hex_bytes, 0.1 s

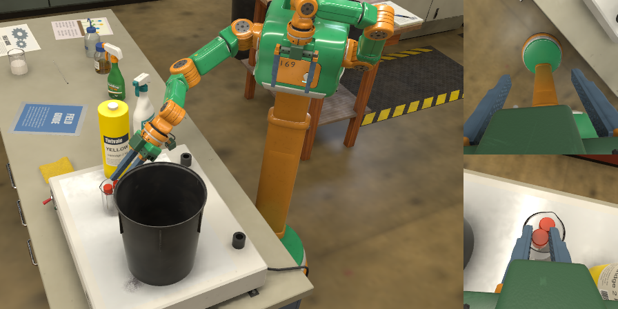R -220 929 972, -58 71 -41, -59 -1 81, 21. L 220 718 1161, 0 100 0, -98 0 21, 80. Camera 1904, 6 64 76, 100 -9 0

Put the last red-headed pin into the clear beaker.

8008008008008008008C0800800800800800800000
